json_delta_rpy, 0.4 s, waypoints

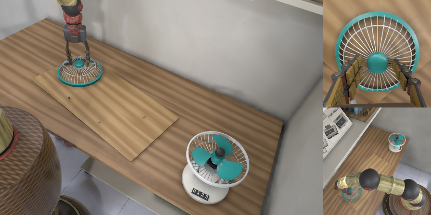R 630 39 81, -1 0 -100, -42 91 0, 64. Camera -257 -541 866, 68 11 -72, 28 -95 12

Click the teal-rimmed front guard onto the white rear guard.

{"arm": {"position": {"x": -1.0, "y": 0.0, "z": -3.0}, "rotation": {"roll": 0.3, "pitch": -0.3, "yaw": 0.0}, "grip": 0.12}}
